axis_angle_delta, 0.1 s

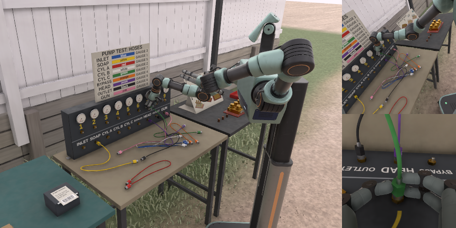R 638 -495 157, 24 -16 -96, 56 83 0, 10, tips 0 -16 128, 12 10 130, -12 12 132. L 348 102 554, 4 -94 -34, -91 11 -40, 126, tips 0 102 126, 12 -103 129, -12 -103 129. Base. Camera 487 1387 981, 0 -91 -42, -100 -2 3

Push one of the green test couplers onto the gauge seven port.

right position: 0.3 -0.1 0.1; rotation: -0.38 -0.91 -0.15 0.4; gripper: 0.0; thumb: 0.0 1.3 -0.7; index: 0.0 -1.1 -0.7; middle: 0.0 -1.5 -0.8
left position: 0.2 -0.2 0.0; rotation: 0.53 0.84 0.05 0.2; thumb: 0.0 0.0 0.0; index: 0.0 0.0 0.0; middle: 0.0 0.0 0.0
base: 0.0 0.0 0.0
